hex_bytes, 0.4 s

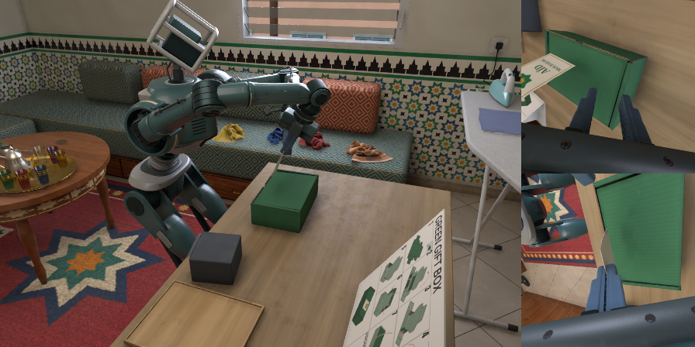R 65 511 1115, -41 90 15, 85 44 -29, 0. L 80 577 1253, -12 82 -56, 31 57 76, 31. Base. Camera 725, -1 47 88, 100 2 0

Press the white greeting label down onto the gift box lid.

8168238FD7F97DD811FFD800800800800800800B8A800800800
